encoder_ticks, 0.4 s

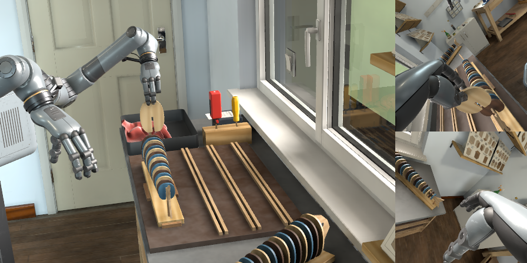R joints 80 61 -42 90 -111 92 -139, 604 -135 1209, 0 0 -100, 100 0 0, 96, tips 17 -13 122, 29 106 123, 6 107 125, -18 107 121. L joints -47 50 81 106 120 -107 -59, 180 589 1089, 12 -8 -99, -73 67 -14, 0, tips 17 -40 123, 24 -56 125, 6 -55 124, -14 -43 56. Torso joints 662. Base. Camera 1607 -946 1727, -58 73 -34, 79 61 -5
2959,2742,1571,3073,785,3094,466,96,17,-13,122,29,106,123,6,107,125,-18,107,121,1509,2618,2974,3253,3415,831,1372,0,17,-40,123,24,-56,125,6,-55,124,-14,-43,56,662,0,0,2048

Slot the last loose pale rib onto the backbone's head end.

2959,2743,1571,3074,785,3094,466,96,17,-13,122,29,106,124,6,107,125,-18,107,121,1496,2581,2923,3259,3395,846,1305,0,23,-76,103,22,-36,115,6,-37,114,-13,-43,56,662,0,0,2048
